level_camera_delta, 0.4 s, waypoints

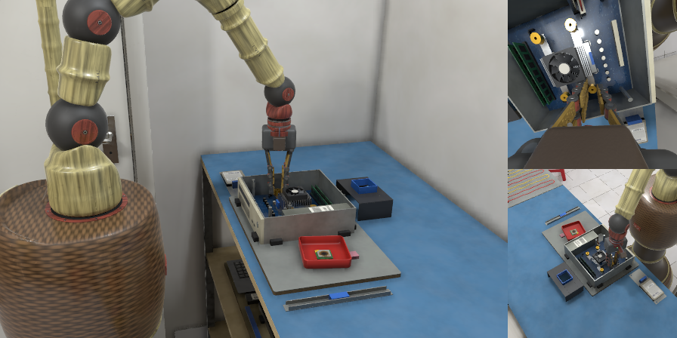R 72 626 1367, 1 100 0, -100 1 2, 19. Camera 686, 0 39 92, 100 -1 0

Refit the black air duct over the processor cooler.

R500494500500500500507
